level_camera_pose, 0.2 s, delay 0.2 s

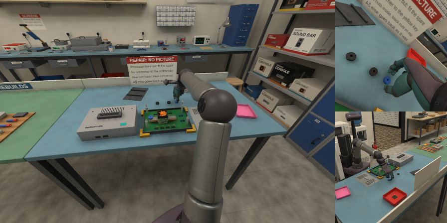R 63 450 734, -1 100 0, -15 0 99, 36, tips 15 21 125, 24 72 126, 7 73 125, -10 40 66, -21 39 59. Base. Head -24 37. Camera 1342, 0 61 80, 100 0 0
R516613433499600500485500599036t500500500i500500500m500500500r500500500l500500500 B500500500 E500500

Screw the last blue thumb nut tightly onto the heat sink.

R516617433499600500485500599021t499509500i500490500m500491500r500500499l499500500
